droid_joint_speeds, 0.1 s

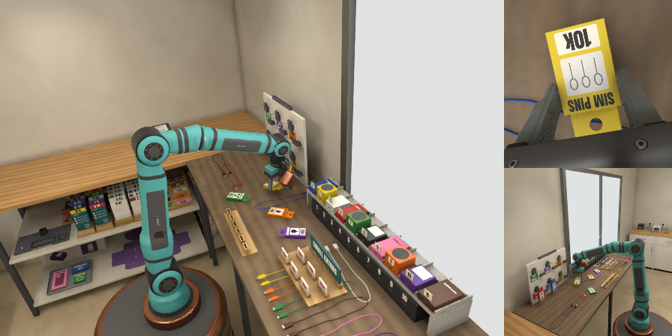R joints -5 3 108 12 71 73, 655 98 851, -6 19 -98, 95 31 0, 55. Camera 97 -1264 1759, 28 83 -48, 92 -37 -11

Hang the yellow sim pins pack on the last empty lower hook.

[-0.19, -0.08, 0.00, -0.89, -0.25, -0.21, 0.54]
